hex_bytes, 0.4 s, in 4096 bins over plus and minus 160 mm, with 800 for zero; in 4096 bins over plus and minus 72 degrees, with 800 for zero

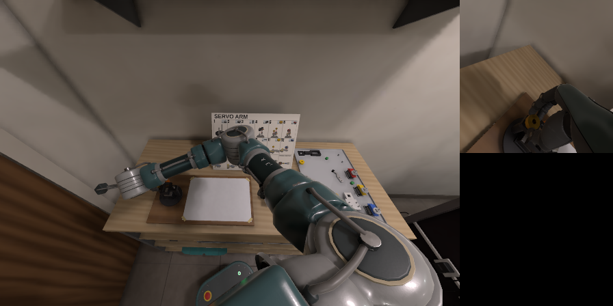R -309 577 308, -1 100 0, -22 0 98, 18, tips 13 30 124, 24 63 126, 6 63 125, -10 43 56, -22 42 51. Base. Head -29 50. Camera 702, 0 77 64, 100 0 0

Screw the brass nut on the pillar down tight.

80280280C7FE807CFFF7480D808802800800800800800800800800800800800800800800800800800
